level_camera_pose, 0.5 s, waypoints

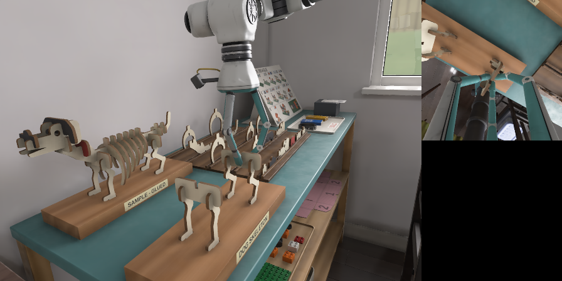R 56 218 569, 2 100 -6, 53 3 85, 10, tips 0 -10 200, 10 7 198, -10 7 199. Base. Camera 342, -1 29 96, 100 5 0
R514554392502600494553503585010t500500500i500500500m500500500 B500500500

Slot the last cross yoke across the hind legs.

R514548393502600494553504585016t500498500i504500500m496501500
